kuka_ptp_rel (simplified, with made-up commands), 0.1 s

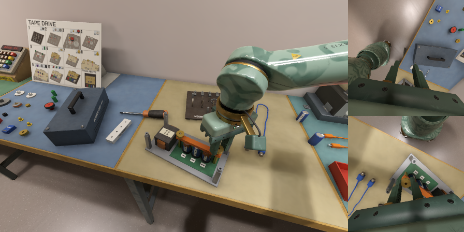R joints 128 34 -109 120 -102 90 -149, 433 -119 925, 0 0 -100, -39 92 0, 24. L joints 154 63 -109 101 -120 145 -108, 440 361 1124, 0 0 -100, 100 0 0, 36. Torso joints 217. Base. Head 0 43. Camera 203 0 1255, 73 0 -68, 0 -100 0

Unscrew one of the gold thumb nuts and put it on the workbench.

R: PTP_REL {A1 0.78, A2 0.08, A3 0.46, A4 -0.21, A5 0.71, A6 0.79, A7 -0.67}
R: GRIP(13.6)
